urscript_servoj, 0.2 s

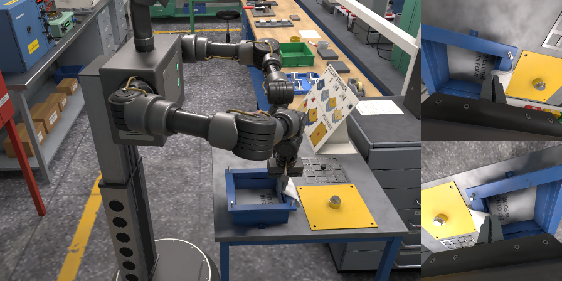R joints 93 24 -109 96 -63 5 64, 525 -139 985, -2 17 -99, -99 -15 -1, 3. L joints 90 1 -104 85 -66 1 94, 509 -36 985, 3 -17 -98, 99 16 0, 4. Torso joints 842. Base. Camera 441 -1151 1814, -13 83 -54, 99 14 -3
servoj([1.6240, 0.4160, -1.8974, 1.6837, -1.1061, 0.0875, 1.1159]) # right
rq_move(248) # right
servoj([1.5783, 0.0103, -1.8214, 1.4893, -1.1476, 0.0131, 1.6419]) # left
rq_move(247) # left
set_torso([0.842])
set_base([0.000, 0.000, 0.0000])

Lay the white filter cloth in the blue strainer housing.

servoj([1.5663, 0.4665, -1.9003, 1.8371, -1.0907, -0.0264, 1.1932]) # right
rq_move(255) # right
servoj([1.5172, 0.0040, -1.8227, 1.6079, -1.1496, -0.0889, 1.7452]) # left
rq_move(254) # left
set_base([0.000, 0.000, 0.0003])
